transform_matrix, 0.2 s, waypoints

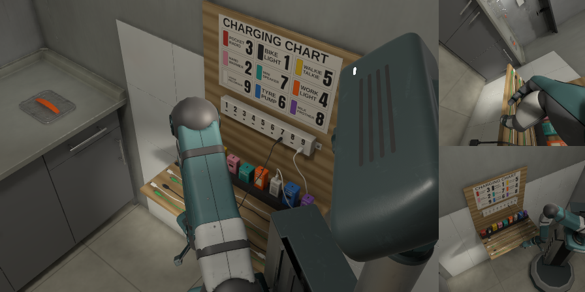R 57 -421 905, -23 -22 -95, 29 -95 15, 13, tips 15 27 124, 16 67 126, 6 43 74. Base. Camera 176 371 1989, -18 -72 -67, -97 25 0
matrix: 0.930 0.289 -0.227 0.057 0.240 -0.946 -0.218 -0.421 -0.278 0.148 -0.949 0.905; gripper: 0.013; thumb: 0.015 0.027 0.124; index: 0.016 0.067 0.126; middle: 0.006 0.043 0.074
base: 0.000 0.000 0.000

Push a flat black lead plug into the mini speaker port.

matrix: 0.868 0.396 -0.300 0.052 0.357 -0.917 -0.179 -0.400 -0.346 0.048 -0.937 0.870; gripper: 0.014; thumb: 0.014 0.026 0.124; index: 0.016 0.068 0.126
base: 0.000 0.000 -0.001
